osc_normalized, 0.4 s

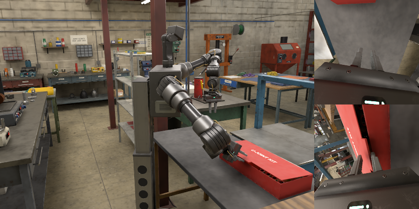R 488 -189 123, 75 38 -54, -48 -24 -84, 26. L 356 217 282, 1 0 -100, -98 -21 -1, 24. Base. Camera 148 -1516 773, -11 96 -25, 99 10 -3

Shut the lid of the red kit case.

[-0.007, -0.002, -0.117, 0.012, -0.046, 0.002, 0.52, 0.000, 0.000, 0.000, 0.000, 0.000, 0.000, 0.56, 0.000, 0.000, 0.000]
